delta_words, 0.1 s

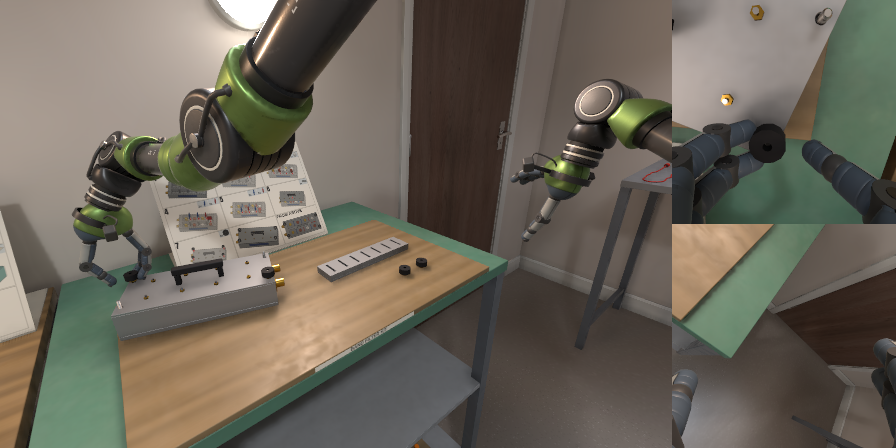R 403 258 674, -19 74 65, 20 -62 76, 126, tips 0 -75 146, 12 74 147, -12 74 147. L -445 315 556, 0 100 0, -81 0 -59, 30, tips 0 22 145, 12 -29 148, -12 -21 147. Base. Camera 404, -2 38 92, 100 6 0

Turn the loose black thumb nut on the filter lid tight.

R near 1 tipaway 0i500500500m500500500 L right 27 up 1 near 14 tipaway 0 close 5t500500500i500509498m500500500 B500500500
